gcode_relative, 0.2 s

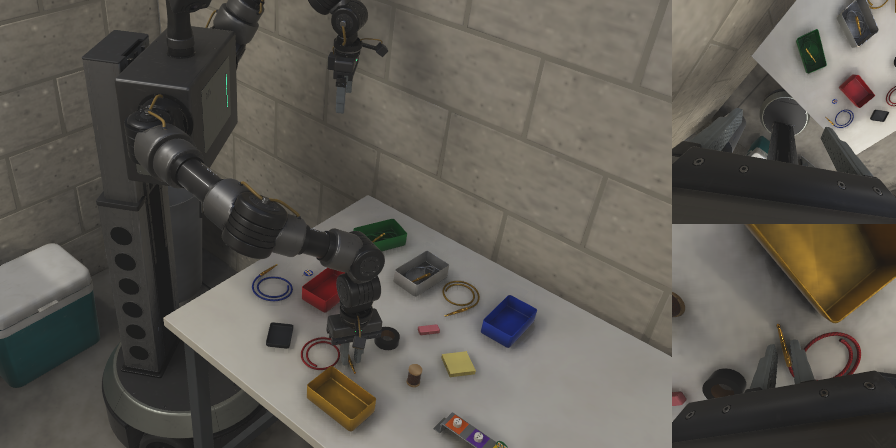R 561 -422 18, 0 0 -100, -89 -45 1, 20. L 434 111 385, 0 0 -100, 0 -100 0, 110. Base. Camera 649 -1524 1191, -10 80 -59, 98 17 6

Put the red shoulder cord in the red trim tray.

T1 G91 G1 X-0.1 Y0.3 Z-4.8
